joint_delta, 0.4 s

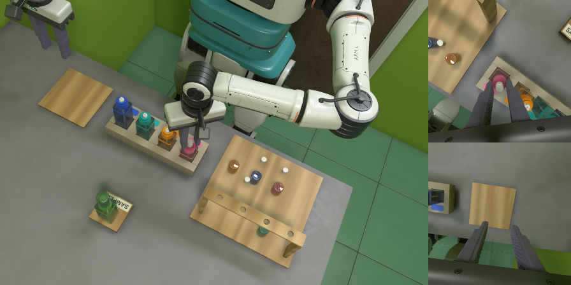R joints 91 64 -80 106 -86 101 -140, 433 -324 188, 0 0 -100, 6 -100 0, 47. L joints 90 26 -92 101 -91 88 -57, 435 74 109, 0 0 -100, 74 -67 0, 25. Torso joints 379. Base. Camera 869 256 1008, -46 -13 -88, -49 86 13

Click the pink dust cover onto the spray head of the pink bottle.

R500500500500500500501500 L523551518537525524486500 B500500500
